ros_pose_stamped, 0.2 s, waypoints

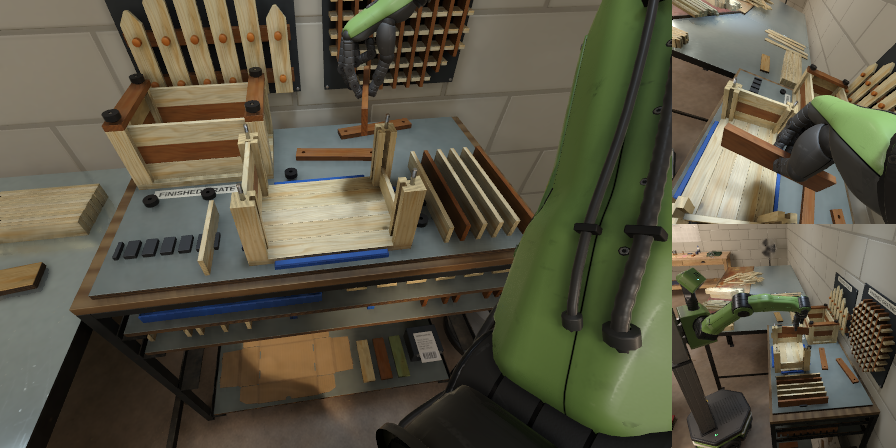R 517 -390 1123, -12 7 -99, 65 76 -3, 5, tips 14 37 124, 24 57 125, 6 57 125, -10 43 56. Base. Head -35 47. Camera 115 -47 1356, 56 -39 -73, -58 -82 0
pose: {position: {x: 0.5173, y: -0.3903, z: 1.1229}, orientation: {x: -0.347, y: -0.935, z: -0.012, w: 0.071}}
gripper: {position: 0.0052}
thumb: {thumb_x: 0.0144, thumb_y: 0.0366, thumb_z: 0.1241}
index: {index_x: 0.0243, index_y: 0.0569, index_z: 0.1254}
middle: {middle_x: 0.0062, middle_y: 0.0568, middle_z: 0.1249}
ring: {ring_x: -0.0099, ring_y: 0.0431, ring_z: 0.0557}
base: {forward: 0.0000, left: 0.0000, turn_left: 0.000}
head: {pan: -0.614, tilt: 0.819}

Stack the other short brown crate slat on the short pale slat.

pose: {position: {x: 0.5182, y: -0.3894, z: 1.1230}, orientation: {x: -0.347, y: -0.935, z: -0.011, w: 0.071}}
gripper: {position: 0.0000}
thumb: {thumb_x: 0.0147, thumb_y: 0.0469, thumb_z: 0.1210}
index: {index_x: 0.0235, index_y: 0.0529, index_z: 0.1241}
middle: {middle_x: 0.0055, middle_y: 0.0516, middle_z: 0.1228}
ring: {ring_x: -0.0099, ring_y: 0.0431, ring_z: 0.0558}
base: {forward: 0.0000, left: 0.0000, turn_left: -0.043}
